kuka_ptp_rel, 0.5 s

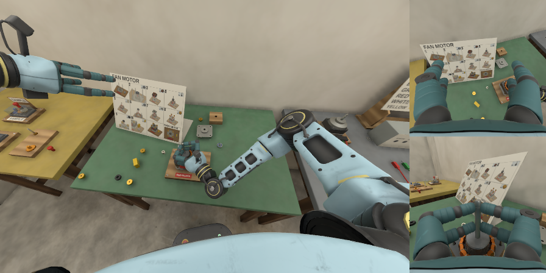R joints 75 21 -132 112 -44 -82 -145, 457 30 966, 87 49 2, 49 -87 1, 4, tips 19 -10 109, 19 10 108, -19 10 108, -19 -10 109. L joints 45 57 -9 120 -101 81 -83, 520 230 1240, 67 -47 -57, -58 -82 0, 112, tips 19 66 131, 19 -66 131, -19 -66 131, -19 66 131. Torso joints 749. Base. Camera 128 -11 1441, 60 -11 -79, -17 -99 0

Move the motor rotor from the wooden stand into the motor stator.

R: PTP_REL {A1 -2.46, A2 -1.17, A3 -0.74, A4 -3.67, A5 -1.67, A6 0.04, A7 1.74}
R: GRIP(0.0)
